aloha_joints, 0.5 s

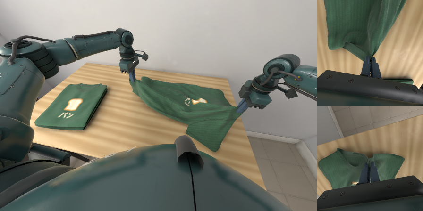R joints 79 56 -79 100 -95 93 -45, 468 -280 135, 0 1 -100, -100 2 0, 5. L joints 92 39 -95 71 93 -87 -65, 568 263 145, 0 0 -100, -99 13 0, 4. Torso joints 387. Base. Head 12 50. Camera 105 16 511, 63 13 -77, 21 -98 0
[1.600, 0.675, -1.655, 1.241, 1.617, -1.515, -1.138, 0.04, 1.385, 0.973, -1.387, 1.748, -1.661, 1.616, -0.786, 0.04, 0.387, 0.000, 0.000, 0.000, 0.210, 0.872]

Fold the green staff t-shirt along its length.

[1.720, 0.797, -1.645, 1.400, 1.679, -1.620, -1.034, 0.00, 1.489, 0.961, -1.330, 1.727, -1.582, 1.747, -0.806, 0.05, 0.386, 0.000, 0.000, 0.000, 0.208, 0.869]
